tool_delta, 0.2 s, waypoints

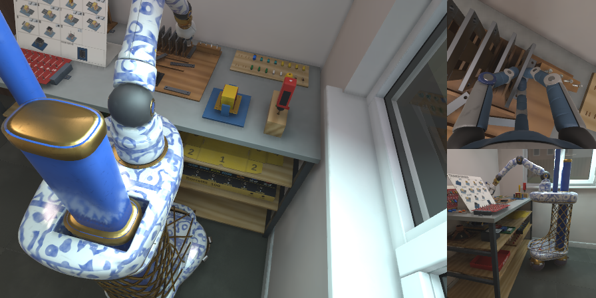R -99 692 1211, 4 81 59, 96 12 -24, 10, tips 0 -14 147, 9 6 147, -11 7 147. Base. Camera 1628, 8 78 62, 99 -10 0

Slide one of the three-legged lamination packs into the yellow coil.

R500500500500500500496t500500499i501500499m505496499 B500500500
